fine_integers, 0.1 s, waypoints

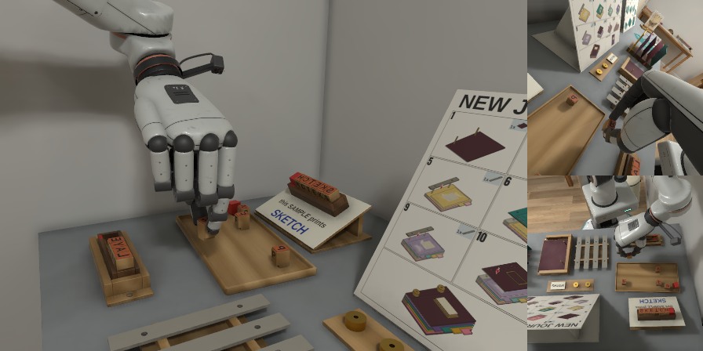R 563 -41 90, 1 -5 -100, -24 -97 4, 6, tips 21 45 176, 23 82 178, 10 63 91, -14 59 80, -31 59 73. Base. Camera 223 -442 295, 72 64 -27, 66 -75 2
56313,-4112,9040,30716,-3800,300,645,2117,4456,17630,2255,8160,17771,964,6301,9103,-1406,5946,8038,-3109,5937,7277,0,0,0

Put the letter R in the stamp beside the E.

53959,318,8800,28523,-12045,-131,0,2335,6644,16952,2564,6090,16989,959,6371,8965,-1494,6093,7969,-3025,5909,7354,-7,1,2
